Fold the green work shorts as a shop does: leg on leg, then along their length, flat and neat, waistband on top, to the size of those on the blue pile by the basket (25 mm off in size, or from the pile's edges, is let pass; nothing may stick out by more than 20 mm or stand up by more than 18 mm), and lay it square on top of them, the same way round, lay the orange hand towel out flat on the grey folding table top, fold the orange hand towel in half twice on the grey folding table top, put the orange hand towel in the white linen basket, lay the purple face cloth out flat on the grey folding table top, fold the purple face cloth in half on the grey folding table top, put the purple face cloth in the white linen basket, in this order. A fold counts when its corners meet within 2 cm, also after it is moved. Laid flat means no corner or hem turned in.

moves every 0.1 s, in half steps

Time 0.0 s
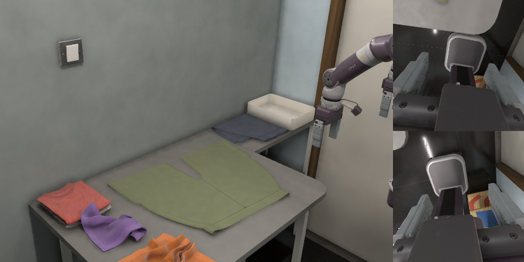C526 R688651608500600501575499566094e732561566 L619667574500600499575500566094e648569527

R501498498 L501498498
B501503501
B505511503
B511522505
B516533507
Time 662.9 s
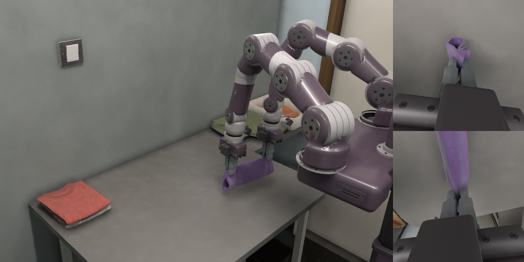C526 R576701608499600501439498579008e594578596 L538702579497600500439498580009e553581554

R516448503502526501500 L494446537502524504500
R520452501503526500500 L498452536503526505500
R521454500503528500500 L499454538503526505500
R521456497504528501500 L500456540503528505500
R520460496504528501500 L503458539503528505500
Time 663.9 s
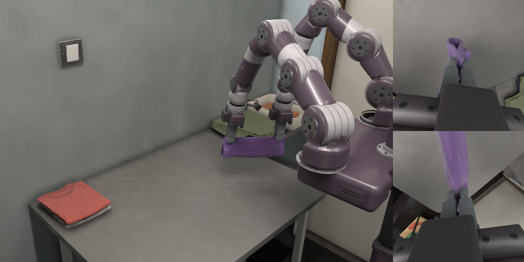C526 R585680608499600507485493599008e607558589 L539681601490599510484488598008e562570553

R511472496503528500500 L507472541506528505500
R511474496503528500500 L509474539507528504500
R508476497503528500500 L510474540507526504500
R507476498503528500500 L510476540505526504500
R507478498503528500500 L512478542505526504500
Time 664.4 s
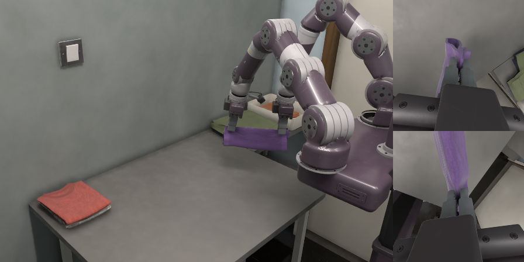C526 R588673607501600510510490599008e611553586 L541674612490598517509484598008e565570554

R505478497503528500500 L513478540507526504500
R504480498504528498500 L513478540507528504500
R503480497503528497500 L514478539506528502500
R503482497501528498500 L516480540507526501500
R503482497503528500500 L517482538507526501500
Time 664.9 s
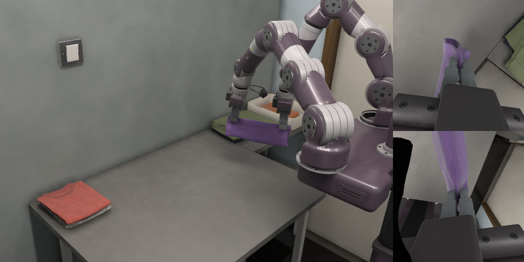C526 R588668607504599512534488593008e614550583 L545669623493597525533479592008e567572556

R503484497504528498500 L517484538509526502500
R501484498503528497500 L518484537509526502500
R500484500503528497500 L518484537507528501500
R498486499503528497500 L520484538507528501500
R497488500503528500500 L521486537508526499500
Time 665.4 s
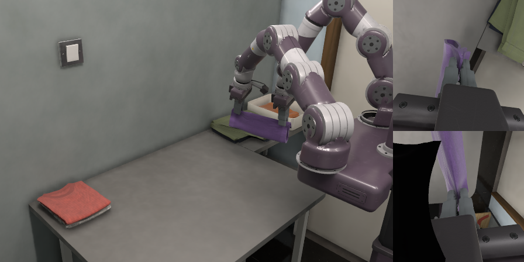C526 R588664608509599513556484581008e615549581 L549665634499595532555474580008e568575558

R497490500501526498500 L522488532507524498500
R497490500501522498500 L519490530506522500500
R497492500501518498500 L514492523506516500500
R498494499501514498500 L510494513506512500500
L506494505
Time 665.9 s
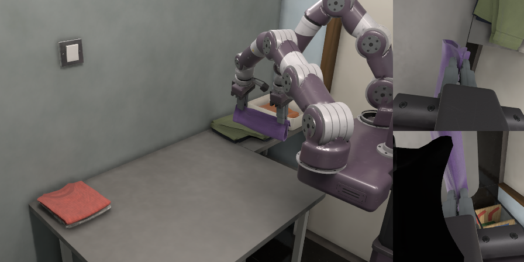C526 R587663608512599512568483571008e615549581 L553664641505593536566470569008e568579560

R500498497
hold
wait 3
B500498500
B499492500
B497483500
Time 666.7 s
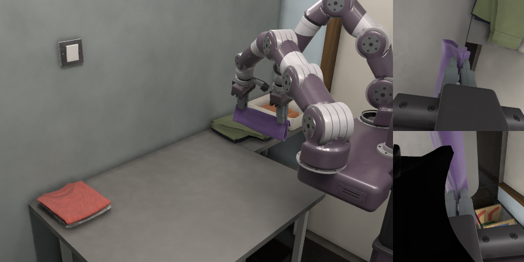C526 R588663609512598512568483571008e615549582 L554664641506593536566469569008e569579561

B496474500
B495466500
B495458500
B494451500
B493446500
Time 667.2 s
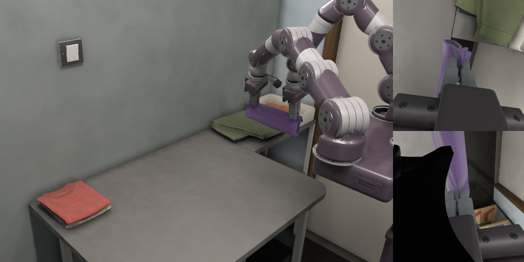C526 R603663621512598512568483571008e631549594 L570663653506593536566469569008e585579573

B491441500
L503498500 B491436500
B491433500
B490431499
B490430499
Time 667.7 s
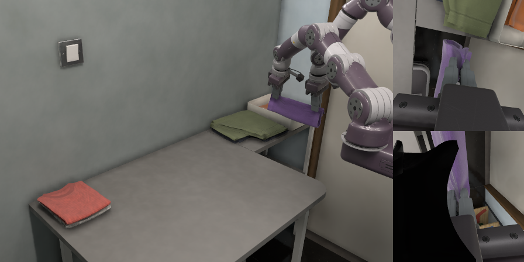C526 R631663642512599512568483571008e658549615 L597664675506593536566470569008e612579594

B490430500
B491431500
B491433500
B491436500
B492441500
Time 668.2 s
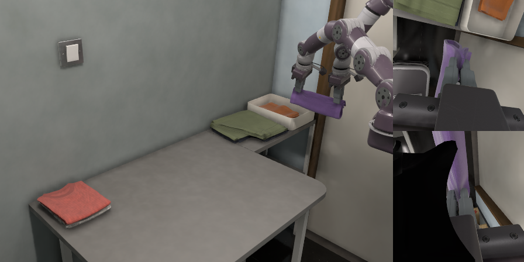C526 R660663665512599512568483571008e687549638 L627664698505593536566470569008e641579617

B493446500
B493451500
L497498495500502500500 B494458500
B495466500
B496474500
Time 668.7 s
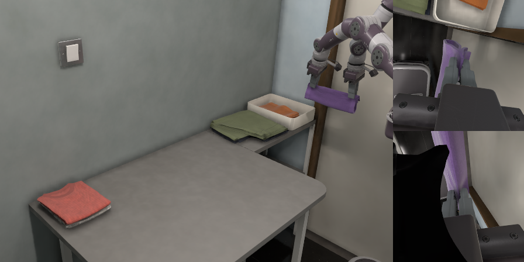C526 R680663681512599512569483571008e707549653 L647664713505593535566470569008e661579632

B497483500
B499491500
B503497500
B510500500
B519500499
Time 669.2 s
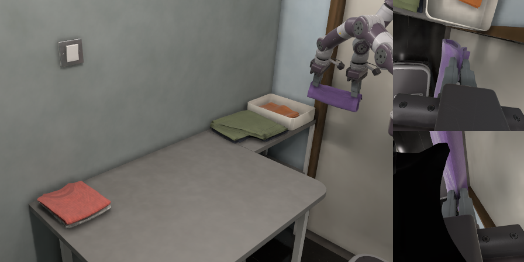C526 R683662684512599512568483571008e710549657 L649663716506593536566470569008e663579636

B528499499
L498502506 B537499499
B545499499
B551498499
B556498499
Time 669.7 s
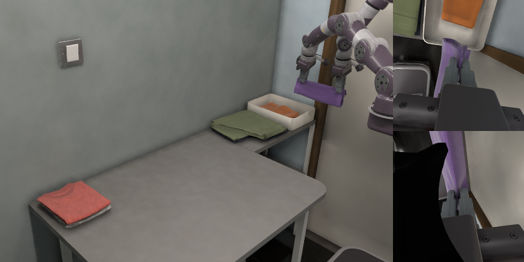C526 R669663700512599512569483571008e696549672 L635664732506593535566470568008e649579652

B559498499
B561498499
B562498499
B561498499
B557498499
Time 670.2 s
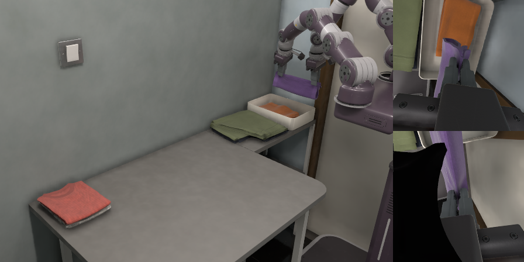C526 R646663724512599512569483570008e674549696 L613664756506593535567470568008e627579676

B553498499
B548498499
B541499499
B533499499
B525499500
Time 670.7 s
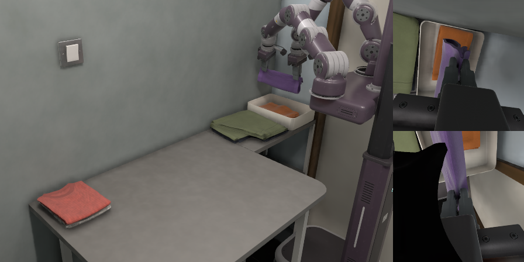C526 R630663742512599512569483570008e658549713 L597664774506593535567470568008e611579693

B515499500
hold
hold
hold
hold
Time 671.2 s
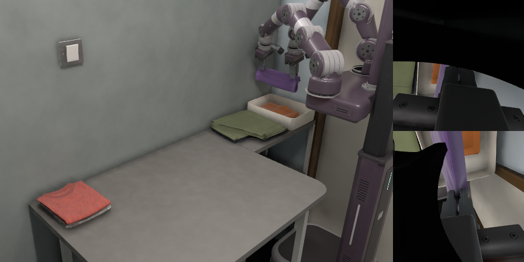C526 R628662744512599512569483570008e655549716 L595663776506593535567470568008e608579696

hold
hold
hold
L503496497
hold
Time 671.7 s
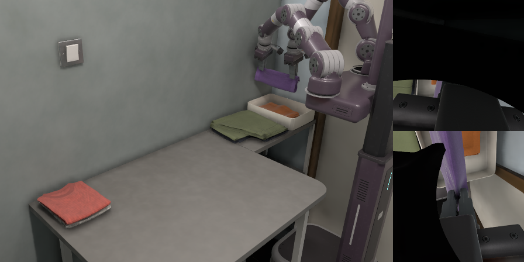C526 R628663744512599512569483570008e655549716 L595664777506593535567470568008e608579696

hold
L500498497500500500500
R498500499 L500500497
R500510497e499512502 L500510497e499514502
R503524497e500528500 L501526498e499530502
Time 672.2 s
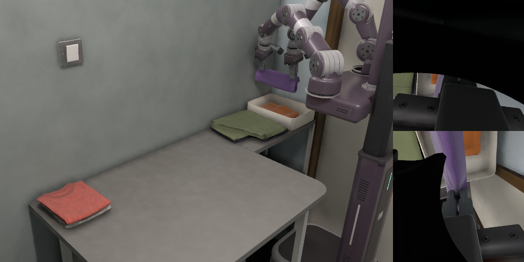C526 R628664744512599512569483570008e655550716 L595665777506593535567470568008e608580696

R503540497e497540503 L501540498e499542502
R501548498e493546505 L501546498e499546502
R500546497e495546503 L500546497e499546502
R500542497e499542502 L500542497e499544502
R500536497e500540500 L500536497e499542502
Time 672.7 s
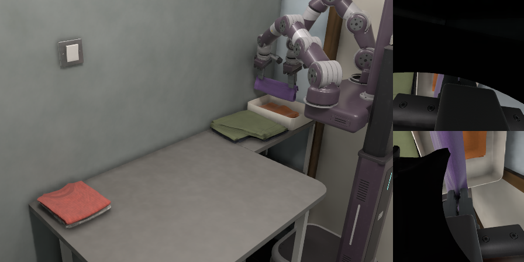C526 R628676744512599512569483570008e654561717 L595677777506593535567470568008e608591697

R503534497e500538500 L500534497e500542500
R503536497e500540500 L501536498e500544500
R501536498e503542500 L501534498e500542500
R500522497e505532497 L500522500e500532497
L500506497
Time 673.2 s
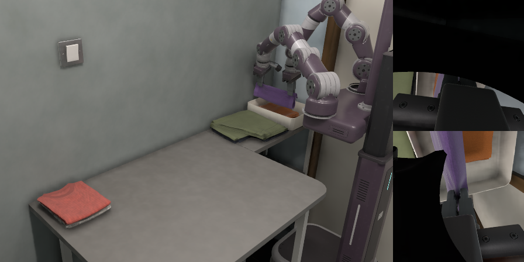C526 R628685744512599512569483570008e655571716 L595686777506593535567470568008e608601696

hold
hold
hold
R501500498
R501500498
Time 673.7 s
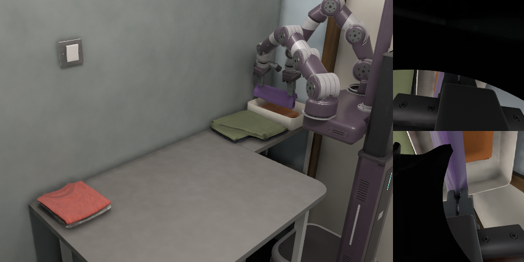C526 R628685744512599512569483570008e655571716 L595686777506593535567470568008e608602696

hold
R504502498 L501502498
R510510498500500500500 L507508498
R516522500500498500500 L513518500503500500500
R521532503 L517530502
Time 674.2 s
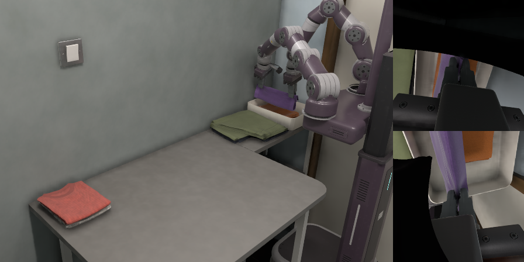C526 R630689745512599512568483571008e654573717 L596689777506593536566469568008e609602697

R521540503502498501500 L517538502502498501500
R517544504 L513540503
R513542503501500498500 L509536502
R507534501 L504530501
R504522498 L502518501
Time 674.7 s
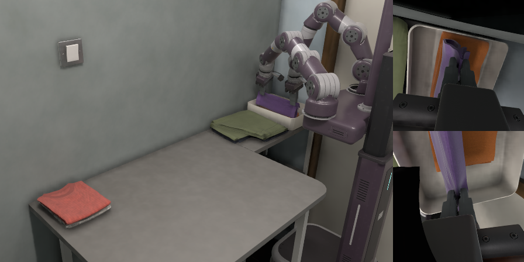C526 R633699746512598513567482572008e650579722 L599699778505593536566470569008e610608699

hold
hold
hold
hold
R501500498
R501506498 L500504500
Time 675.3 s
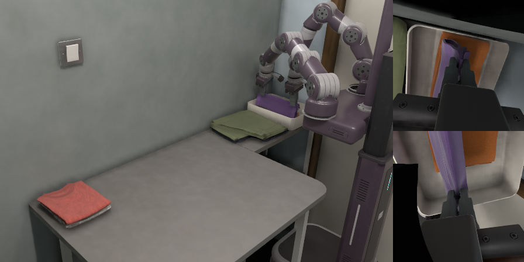C526 R633700746512598513567482572008e650580722 L599699778505593536566470569008e610609700

R503510500 L502510501
R506516502 L506514502
R510520506501502498500 L509514508
R515520510504502495500 L515514513
R519522514507500492500 L518514516
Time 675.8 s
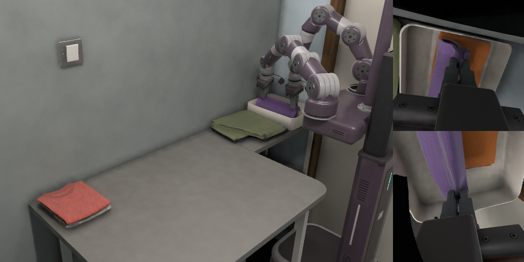C526 R635705748513598514568481571008e648584725 L601703780506593536566470569008e611613701

R521522515509500492500 L518516516504502498500
R519522514509502492500 L517516517505502497500
R518520513507502492500 L515516516505500497500
R516520512507500492500 L514514512505500497500
R513516506505500494500 L511512509505500497500
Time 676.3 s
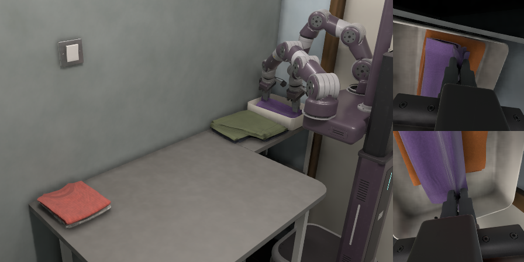C526 R639711753519596520566472570008e646590727 L606708785508592538565466568008e613620703

R509510502505500494500 L508510507
R506504500
hold
hold
hold
R504498498500500500524 L500496500503500500524
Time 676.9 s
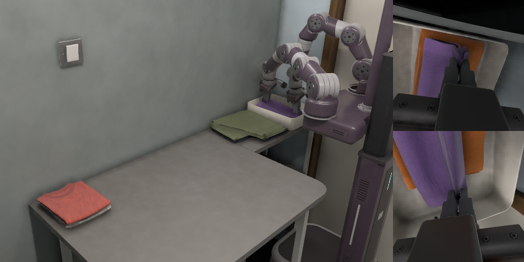C526 R640712754521595522566469569008e646592727 L607710786509592539565465568008e613622704

R506498500500500500540 L502496501503500500540
R509496505501500498540 L505494504501500498538
R509494508 L509492505500500500500
R509490508 L510488506
R509484505 L509486505
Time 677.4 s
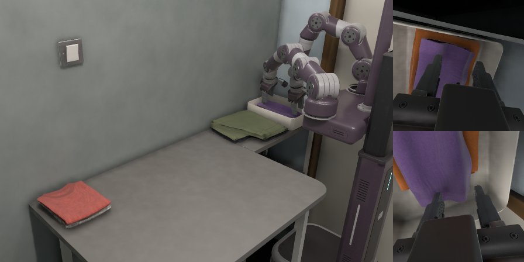C526 R642712755521595523565469569052e647591728 L608709788509591540565464568052e614623704

R506474502 L506474502
R502464501 L503462500
R498448499 L500448497
R497438495 L497436495
R495438493 L497434492
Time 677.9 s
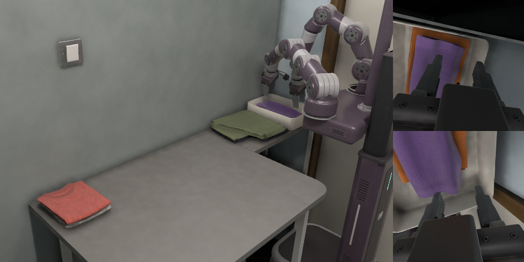C526 R643700756521595523565469569052e652582725 L609698788509591540565464567052e615616703

R495444493 L497442492
R497456495500500500500 L495458493
R497472497 L497470495
R498486499
hold
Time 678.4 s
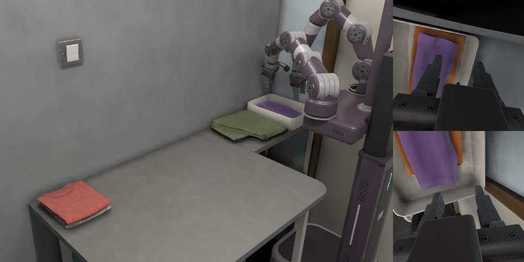C526 R642691755521595522565469569052e656575721 L608688787509591540565464568052e614609701

L500498497
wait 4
L498498496
hold
hold
hold
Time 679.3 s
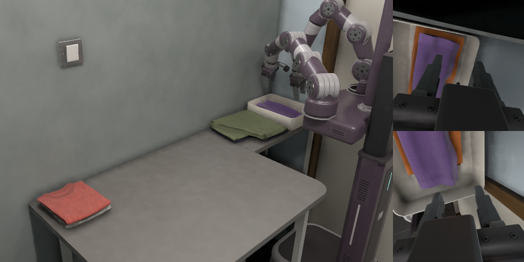C526 R642691755521595522565469569052e656575721 L608688787509591540565464568052e614609701

R504498495497496500503 L495492485499502502503
R509500492496494502508 L488486468496502502507
R513502488493490502500 L482478450496504502500
R516504485492486503507 L478474436495506503507
R519506484490486502500 L475472425490506505500
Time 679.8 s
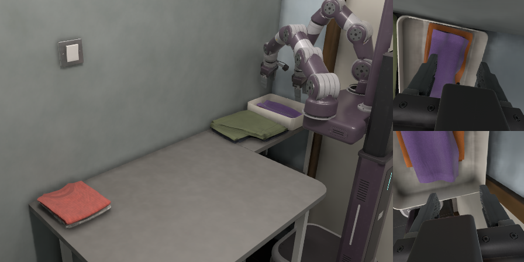C526 R645692753518596519560474575067e658574722 L604684778508593537567467567066e613599696

R522506484490486502505 L473474418490508505505
R519506484492486503500 L474484414489508504500
R515508486492486503503 L475492413488508505504
R513508488492488503500 L478496412489508506500
R515508489493490505504 L478498412489508506503
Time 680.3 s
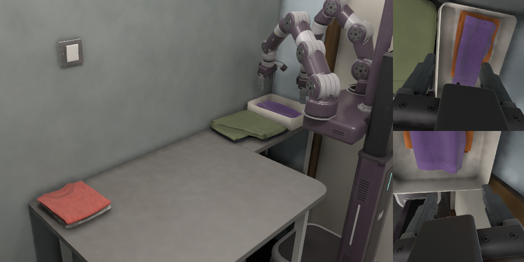C526 R649694750514598513551482584075e661573724 L598680756506596529573476564075e610584685

R515508489496490505500 L479500411490508505500
R513510488495490503503 L482500411490508505504
R512510489495490503500 L483500406489510506500
R511510491496490505504 L485500408489510506503
R511510491496492505500 L487500407490508505500
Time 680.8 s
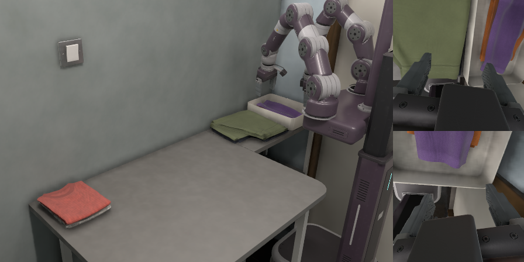C526 R653697748509599509543488590086e662574727 L593681732504598520579485559085e609575675

R511510491496492502503 L486500409490508505503
R507510492496494502500 L489502414490508505500
R505508494497496503500 L493502423490508505500
R504506495499496502500 L495502438492508503500
R504504495 L497502455
